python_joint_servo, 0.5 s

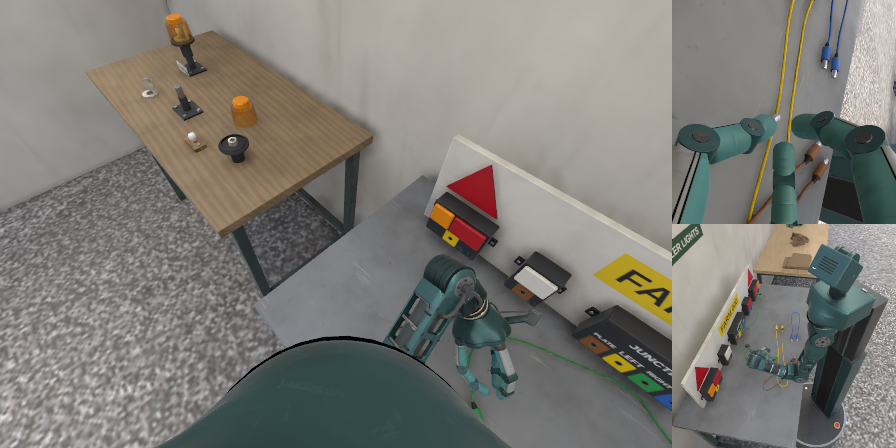R joints 34 7 118 -41 -106 147, 203 -284 84, -76 -28 -59, -60 65 46, 15, tips 0 -16 153, 14 8 153, -14 8 152. Torso joints 651. Base. Camera 103 4 716, 58 3 -81, 5 -100 0
arm.servo_j([0.595, 0.117, 2.065, -0.722, -1.847, 2.558])
arm.gripper.move(0.015)
arm.move_thumb(0.000, -0.016, 0.153)
arm.move_index(0.014, 0.008, 0.153)
arm.move_middle(-0.014, 0.008, 0.152)
torso.move(0.651)
base.move(0.000, 0.000, 0.000)

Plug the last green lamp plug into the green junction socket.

arm.servo_j([0.595, 0.122, 2.073, -0.724, -1.856, 2.551])
arm.move_middle(-0.014, 0.008, 0.153)
torso.move(0.635)
